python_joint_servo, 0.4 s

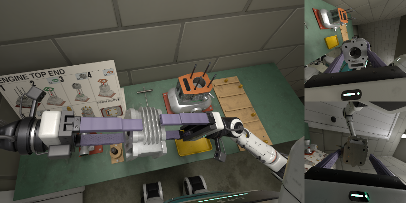R joints 19 24 -43 126 -63 30 -158, 311 110 329, 0 94 35, 0 -35 94, 118. L joints 110 94 -95 126 -22 65 -153, 304 169 350, 0 -94 -35, 2 -35 94, 87. Torso joints 330. Base. Camera 204 136 708, 44 -7 -90, -14 -99 1
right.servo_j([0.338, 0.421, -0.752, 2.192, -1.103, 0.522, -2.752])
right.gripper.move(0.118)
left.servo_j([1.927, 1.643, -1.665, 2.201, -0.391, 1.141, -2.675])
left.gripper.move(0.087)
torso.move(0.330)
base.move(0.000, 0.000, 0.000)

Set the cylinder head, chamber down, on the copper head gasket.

right.servo_j([0.331, 0.426, -0.749, 2.194, -1.098, 0.523, -2.754])
right.gripper.move(0.078)
left.servo_j([1.925, 1.649, -1.668, 2.201, -0.376, 1.138, -2.688])
left.gripper.move(0.077)
